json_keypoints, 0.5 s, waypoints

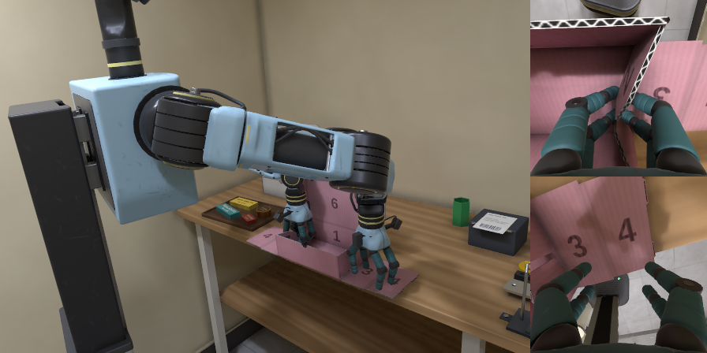R 512 -132 842, 0 0 -100, -3 -100 0, 70, tips 19 -43 131, 19 43 131, -19 43 131, -19 -43 131. L 497 160 817, 0 0 -100, -21 98 -1, 0, tips 17 7 129, 19 -6 130, -19 -4 130, -19 9 129. Base. Camera -122 -810 1410, 45 84 -31, 86 -50 -10
{"right": {"points": [512.8, -132.2, 961.8, 513.6, -87.4, 841.8, 511.0, -177.1, 841.8], "thumb": [18.9, -43.3, 130.7], "index": [18.6, 42.6, 131.0], "middle": [-18.6, 42.6, 131.1], "ring": [-18.6, -43.2, 131.2]}, "left": {"points": [497.1, 160.3, 936.7, 495.3, 169.5, 816.6, 499.6, 150.0, 816.7], "thumb": [17.2, 6.9, 129.1], "index": [18.6, -5.6, 129.8], "middle": [-18.6, -4.3, 129.6], "ring": [-18.6, 9.3, 128.5]}, "base": [0.0, 0.0, 0.000]}

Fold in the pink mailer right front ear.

{"right": {"points": [513.8, -130.9, 961.4, 514.5, -86.0, 841.4, 511.9, -176.0, 841.5], "index": [18.6, 42.6, 130.5], "middle": [-18.6, 43.5, 130.4], "ring": [-18.6, -42.8, 131.2]}, "left": {"points": [486.7, 158.6, 935.5, 484.8, 167.8, 815.5, 489.1, 148.3, 815.5], "thumb": [18.9, -11.5, 118.9], "index": [18.6, 24.7, 109.4], "middle": [-18.6, 23.0, 111.1], "ring": [-18.6, -16.3, 113.1]}}
